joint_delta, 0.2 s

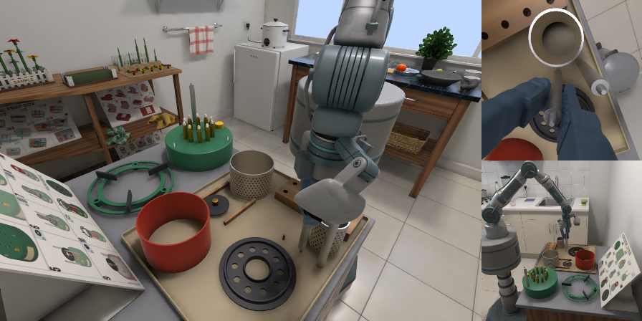R joints -1 41 104 0 35 60, 576 9 121, 0 0 -100, 87 50 0, 15. Torso joints 272. Base. Camera 917 19 454, -75 -35 -56, -43 90 2

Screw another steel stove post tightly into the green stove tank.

R526462516499523375494 B500500500
